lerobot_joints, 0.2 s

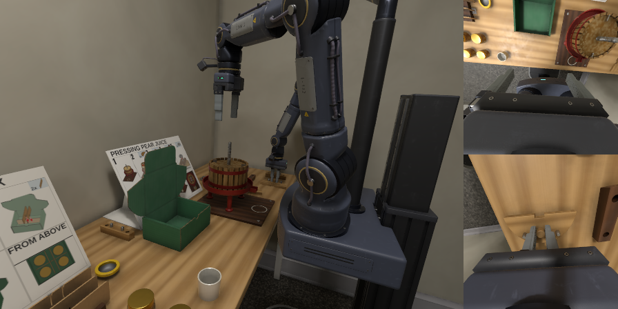R joints 48 34 -3 108 -26 24 -115, 303 -491 31, 0 0 -100, 100 -6 0, 18. L joints -23 11 14 92 -19 89 39, 365 93 417, 0 0 -100, 0 -100 0, 110. Torso joints 533. Base. Camera 70 792 482, 35 -90 -24, -93 -38 6
{"right_j1.pos": 48.0, "right_j2.pos": 34.1, "right_j3.pos": -3.5, "right_j4.pos": 108.1, "right_j5.pos": -26.1, "right_j6.pos": 24.2, "right_j7.pos": -114.6, "right_grip.pos": 16, "left_j1.pos": -22.6, "left_j2.pos": 11.4, "left_j3.pos": 14.1, "left_j4.pos": 92.1, "left_j5.pos": -18.7, "left_j6.pos": 89.4, "left_j7.pos": 39.0, "left_grip.pos": 100, "t1.pos": 533.2, "forward.pos": 0.0, "left.pos": 0.0, "turn_left.pos": 0.0}

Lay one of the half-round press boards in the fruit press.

{"right_j1.pos": 48.2, "right_j2.pos": 34.2, "right_j3.pos": -3.5, "right_j4.pos": 108.0, "right_j5.pos": -26.1, "right_j6.pos": 24.1, "right_j7.pos": -114.7, "right_grip.pos": 0, "left_j1.pos": -22.6, "left_j2.pos": 11.4, "left_j3.pos": 14.1, "left_j4.pos": 92.1, "left_j5.pos": -18.7, "left_j6.pos": 89.4, "left_j7.pos": 39.0, "left_grip.pos": 100, "t1.pos": 533.2, "forward.pos": 0.0, "left.pos": 0.0, "turn_left.pos": 0.0}
